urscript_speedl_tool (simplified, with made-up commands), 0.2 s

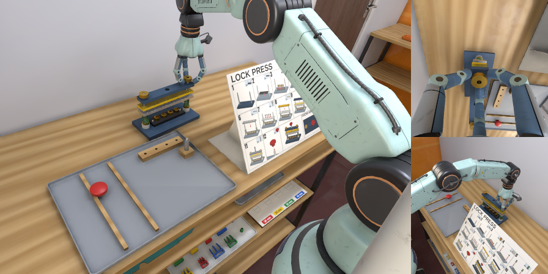R -21 461 866, 0 100 -1, 29 -1 -96, 35, tips 0 -25 147, 22 13 147, -22 13 147. Base. Camera 612, 6 64 77, 100 -9 0

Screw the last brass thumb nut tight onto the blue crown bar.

speedl(in_tool([0.000, 0.000, 0.000, 0.00, 0.00, 0.00]), a=5)
rq_move(211)
set_thumb([0.000, 0.024, 0.000])
set_index([-0.026, -0.015, 0.000])
set_middle([0.024, -0.015, 0.000])
set_base([0.000, 0.000, 0.00])
